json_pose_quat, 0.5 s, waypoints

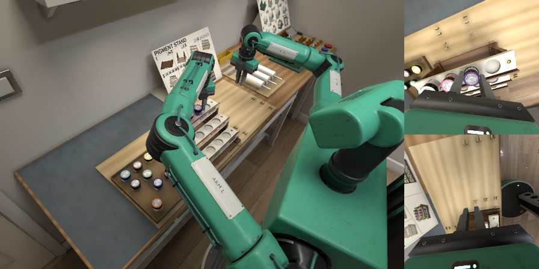R 451 -480 220, 0 1 -100, -98 20 0, 14. L 539 -252 187, 0 1 -100, -66 -75 0, 37. Camera 217 407 832, 27 -62 -74, -87 -48 8
{"right": {"position": [0.451, -0.480, 0.220], "rotation": [0.003, -0.633, 0.774, 0.001], "gripper": 0.014}, "left": {"position": [0.539, -0.252, 0.187], "rotation": [0.002, -0.936, 0.352, 0.002], "gripper": 0.037}}

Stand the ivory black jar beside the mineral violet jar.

{"right": {"rotation": [0.003, -0.633, 0.774, 0.000]}, "left": {"position": [0.539, -0.253, 0.184], "rotation": [0.003, -0.936, 0.352, 0.001], "gripper": 0.048}}
